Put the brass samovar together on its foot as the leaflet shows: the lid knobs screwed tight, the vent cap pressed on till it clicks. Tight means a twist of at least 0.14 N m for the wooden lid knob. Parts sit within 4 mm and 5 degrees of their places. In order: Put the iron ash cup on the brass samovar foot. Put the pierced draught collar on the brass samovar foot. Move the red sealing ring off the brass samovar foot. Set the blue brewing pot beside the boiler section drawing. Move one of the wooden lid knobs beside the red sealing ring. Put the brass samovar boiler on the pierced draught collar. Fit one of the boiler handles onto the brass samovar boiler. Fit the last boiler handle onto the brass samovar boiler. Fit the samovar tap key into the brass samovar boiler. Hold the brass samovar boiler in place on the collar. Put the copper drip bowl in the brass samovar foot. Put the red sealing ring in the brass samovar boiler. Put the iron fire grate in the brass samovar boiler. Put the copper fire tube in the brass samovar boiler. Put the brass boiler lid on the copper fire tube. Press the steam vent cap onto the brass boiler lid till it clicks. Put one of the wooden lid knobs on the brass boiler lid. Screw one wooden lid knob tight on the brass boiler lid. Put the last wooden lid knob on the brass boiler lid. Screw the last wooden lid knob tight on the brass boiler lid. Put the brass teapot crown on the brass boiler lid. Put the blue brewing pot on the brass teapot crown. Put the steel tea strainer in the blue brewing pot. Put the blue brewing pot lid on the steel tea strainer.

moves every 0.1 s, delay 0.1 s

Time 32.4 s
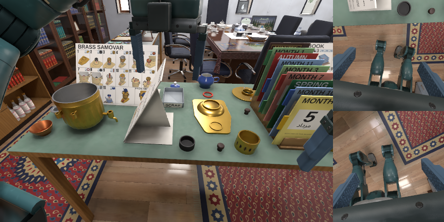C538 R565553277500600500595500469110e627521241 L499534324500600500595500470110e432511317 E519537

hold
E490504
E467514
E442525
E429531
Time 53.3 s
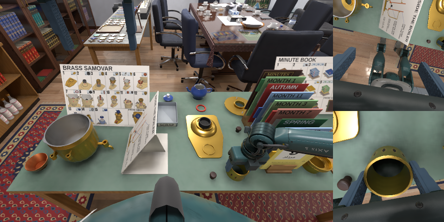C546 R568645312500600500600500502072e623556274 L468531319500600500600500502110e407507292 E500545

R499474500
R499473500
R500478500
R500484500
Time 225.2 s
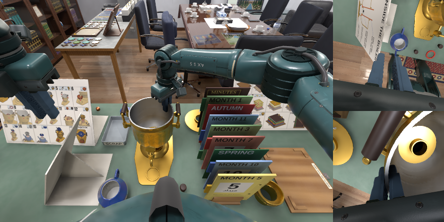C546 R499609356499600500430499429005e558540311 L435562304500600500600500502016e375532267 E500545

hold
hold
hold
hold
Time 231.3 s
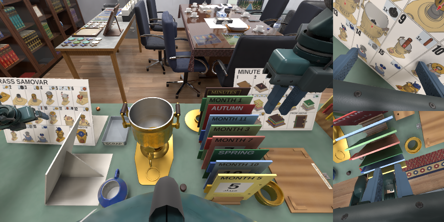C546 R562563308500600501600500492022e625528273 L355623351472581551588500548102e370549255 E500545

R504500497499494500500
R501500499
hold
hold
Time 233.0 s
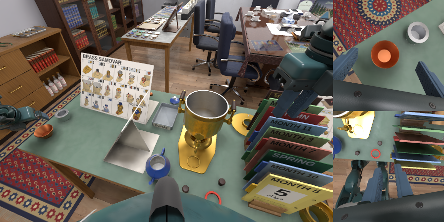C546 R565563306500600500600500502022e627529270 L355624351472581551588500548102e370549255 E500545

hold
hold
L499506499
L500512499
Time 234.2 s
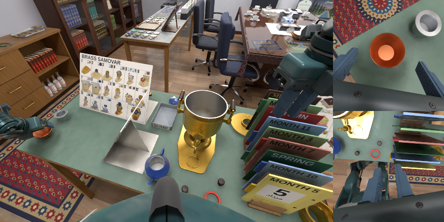C546 R565563306500600500600500502022e626529270 L354636350472581551588500548102e372554258 E500545

hold
hold
L500499501
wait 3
L499504502
L498508504
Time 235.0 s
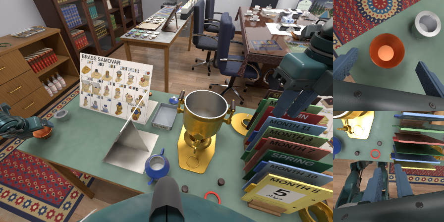C546 R565563306500600500600500502022e626529270 L354636351472581551588500548102e372554258 E500545

L495514506500499499500
L493517509
L494518510500500500500
L495517509
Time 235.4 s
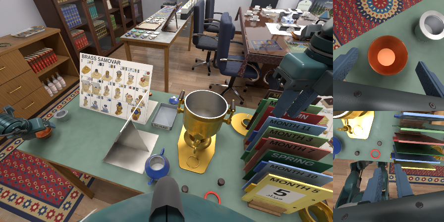C546 R565563306500600500600500502022e626529270 L352642354472581551587499549102e374557262 E500545

L496512507
L497508505
hold
hold
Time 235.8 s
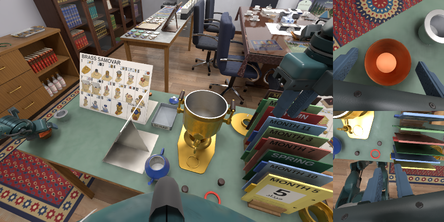C546 R565563306500600500600500502022e626529270 L351647357472581551587500549102e378561267 E500545

hold
L500500500500500500460
L500500501500500500460
L500500501500500500460
L500500500500500500460
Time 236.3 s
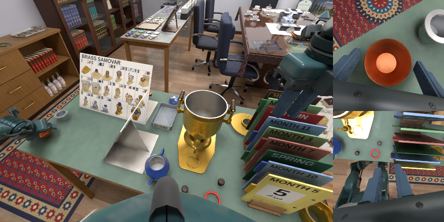C546 R565563306500600500600500502022e626529270 L351647357472581551587500549090e378561267 E500545

L500500500500500500460
L500500500500500500490
L500496499500500500490
L500490499500500500490
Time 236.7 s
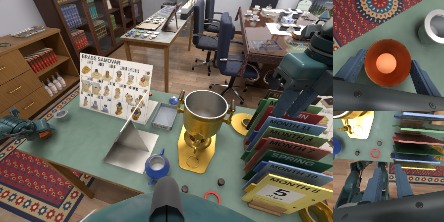C546 R565563306500600500600500502022e626529270 L351647357472581551587500548077e378561268 E500545

L500480499
L501471497
L501470497
L501476498
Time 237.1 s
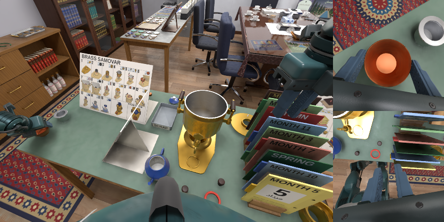C546 R565563306500600500600500502022e626529270 L351639356472581551587500548077e375557264 E500545

L501486500
L500494500
hold
hold
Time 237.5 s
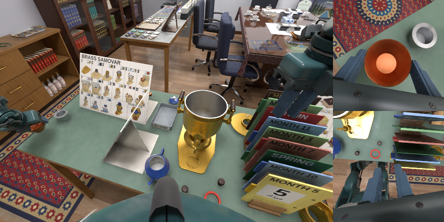C546 R565563306500600500600500502022e626529270 L351632355472581551587500548077e373554261 E500545

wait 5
L501501500
hold
hold
hold
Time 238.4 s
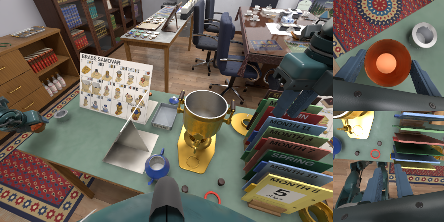C546 R565563306500600500600500502022e626529270 L351633355472581551587500548077e373554261 E500545

L504495498
L510490495
L520482492500499500500
L529476489
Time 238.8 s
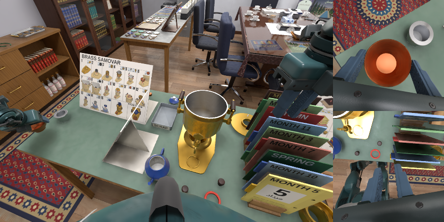C546 R565563306500600500600500502022e626529270 L354630354472581551587500549077e373553260 E500545

L536470487500499500500
L539467485500499500500
L540467485500499500500
L540467485500498500500
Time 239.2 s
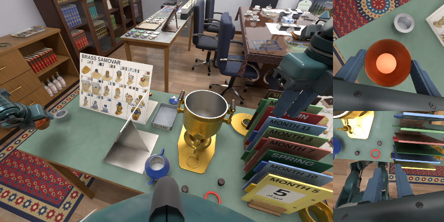C546 R565563306500600500600500502022e626529270 L370617348471581550587500550077e370548253 E500545

L540466485
L540467485
L540467484500499499500
L540467484500498499500
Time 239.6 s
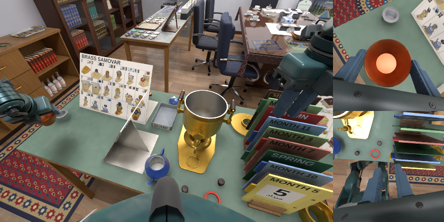C546 R565563306500600500600500502022e626529270 L387603342470581550586500551077e369546250 E500545

L540466485e503492512
L541466485499499500500
L541466485
L541468485499499500500
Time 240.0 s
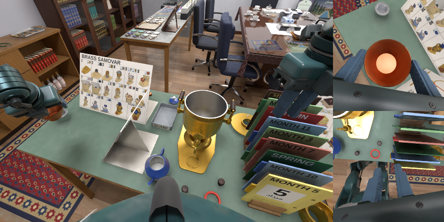C546 R565563306500600500600500502022e626529270 L404589336469581549585500553077e369543254 E500545

L542468485
L542469485500499500500
L545471486
L548476487499501500500
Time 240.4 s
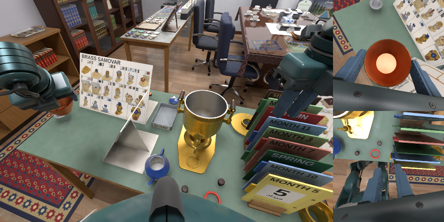C546 R565563306500600500600500502022e626529270 L421575330468581549584500555077e373540265 E500545

L552484489499503500500e528485542
L554490492500505500500e532474539
L555496494500506500500e537467536
L555501496500507499500e540465531
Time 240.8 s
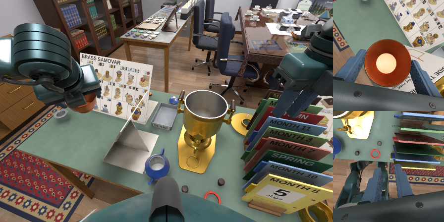C546 R565563306500600500600500502022e626529270 L444569326470581551586500550077e385533282 E500545

L555504497499507499500e543469528
L555504496499507500500e547470525
L555504496500507500500e550479523
L555504496500507500500
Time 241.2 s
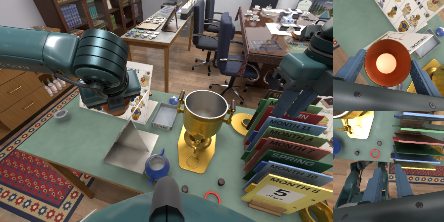C546 R565563306500600500600500502022e626529270 L467571325475581553591501542077e404519295 E500545

L554506496500507499500
L552510496500506499500
L541522494500500499500
L526536492500494500500
